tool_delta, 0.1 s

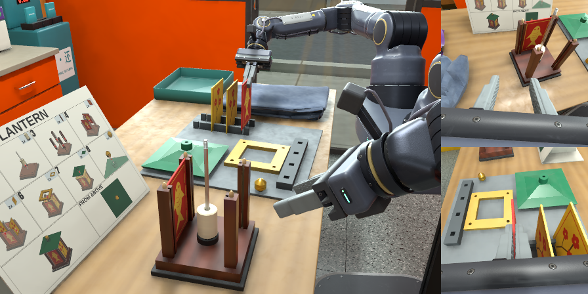R 80 414 1268, -26 57 -78, -95 0 32, 3. L 96 313 470, -64 62 46, 59 0 81, 44. Base. Camera 582, 0 45 89, 100 1 0

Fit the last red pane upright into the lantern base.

R534496494500500500497 L500500500 B500500500
